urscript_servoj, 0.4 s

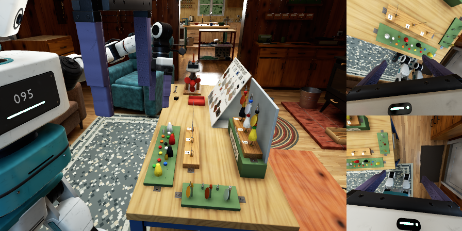R joints 145 6 -117 61 145 -103 48, 438 -46 1200, 0 0 -100, 0 -100 0, 128. L joints 51 93 -29 113 113 -105 68, 318 408 996, -1 -20 -98, 67 -72 14, 128. Torso joints 303. Base. Camera 606 -350 1318, -26 86 -43, 96 29 0
servoj([2.5243, 0.1004, -2.0436, 1.0679, 2.5389, -1.7936, 0.8436]) # right
rq_move(0) # right
servoj([0.8906, 1.6307, -0.5060, 1.9726, 1.9668, -1.8362, 1.1954]) # left
rq_move(0) # left
set_torso([0.303])
set_base([0.000, 0.000, 0.0000])

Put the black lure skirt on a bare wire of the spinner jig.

servoj([2.5201, 0.1051, -2.0383, 1.0783, 2.5326, -1.7882, 0.8497]) # right
servoj([1.1611, 1.4180, -0.8401, 2.0503, 1.8120, -1.8326, 1.3681]) # left
set_torso([0.305])
